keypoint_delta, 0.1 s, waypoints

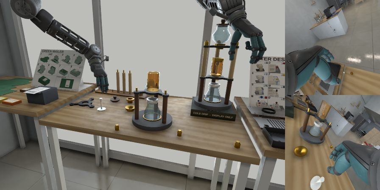R -210 275 914, 4 100 -7, 46 -8 -88, 28, tips 15 25 124, 24 68 126, 6 68 125, -10 40 66. L 361 72 647, -1 100 0, -45 0 89, 69, tips 15 -5 125, 24 -89 126, 6 -89 125, -10 -40 66. Base. Camera 1146, 0 32 95, 100 -1 0

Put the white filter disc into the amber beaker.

R489515513501500498497502506t500500500i500500500m500500500r500500500 L499500500498501503505500496t500500500i500500500m500499500r500501499 B500500500
